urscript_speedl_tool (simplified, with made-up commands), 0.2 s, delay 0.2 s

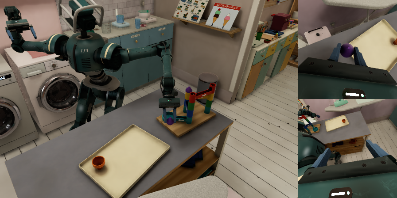R -728 416 1209, 51 55 -66, -77 -5 -63, 110. L 121 728 841, 4 70 -72, -100 0 -5, 39. Base. Camera 889, 1 57 82, 100 -1 0

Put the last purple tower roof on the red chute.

right: speedl(in_tool([0.000, 0.000, 0.000, 0.00, 0.00, 0.00]), a=5)
right: rq_move(0)
left: speedl(in_tool([0.053, -0.104, -0.091, 0.50, 0.00, -0.48]), a=5)
left: rq_move(188)
set_base([0.000, 0.000, 0.00])
